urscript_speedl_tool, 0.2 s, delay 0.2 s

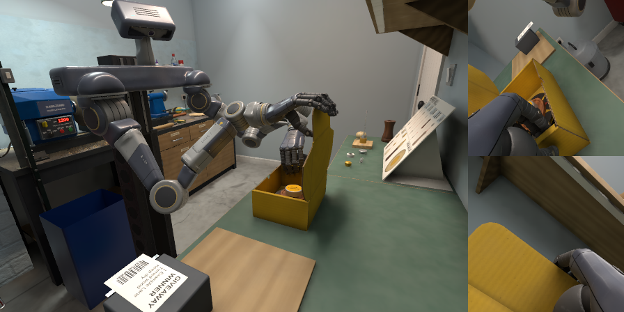R 215 122 579, 73 52 -45, 44 -85 -27, 55, tips 15 12 124, 21 82 125, 4 82 125, -13 83 122, -28 86 108. L 178 320 764, 7 98 -16, 52 10 85, 8, tips 15 -34 125, 21 -57 125, 4 -58 125, -13 -57 122, -28 -58 110. Base. Camera 388, -2 32 95, 100 6 0

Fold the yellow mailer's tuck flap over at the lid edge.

speedl(in_tool([0.002, -0.027, -0.032, -0.43, 0.01, -0.01]), a=5) # right
rq_move(108) # right
set_thumb([0.000, 0.000, 0.000]) # right
set_index([0.000, 0.000, 0.000]) # right
set_middle([0.000, 0.000, 0.000]) # right
set_ring([0.000, 0.000, 0.000]) # right
set_little([-0.001, -0.006, 0.004]) # right
speedl(in_tool([0.000, 0.000, 0.000, 0.00, 0.00, 0.00]), a=5) # left
rq_move(238) # left
set_thumb([0.000, 0.000, 0.000]) # left
set_index([0.000, 0.000, 0.000]) # left
set_middle([0.000, 0.000, 0.000]) # left
set_ring([0.000, 0.000, 0.000]) # left
set_little([0.000, 0.000, 0.000]) # left
set_base([0.000, 0.000, 0.00])
